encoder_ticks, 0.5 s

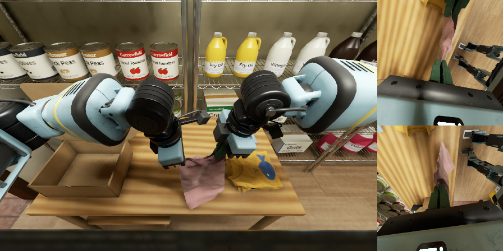R joints 110 39 -93 126 -86 74 169, 350 -85 1093, 9 23 -97, -98 -14 -12, 2. L joints 93 24 -76 125 81 -93 15, 334 22 1088, 15 -19 -97, -98 -13 -12, 4. Torso joints 510. Base. Head 0 44. Camera 105 0 1439, 72 0 -69, 0 -100 0
3301,2493,985,3483,1070,2890,3968,2,3107,2326,1179,3467,2972,995,2219,4,510,0,0,2048,2049,2548

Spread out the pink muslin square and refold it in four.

3273,2490,965,3448,979,2860,3966,0,3096,2331,1147,3419,2890,1022,2135,0,510,0,0,2048,2049,2548
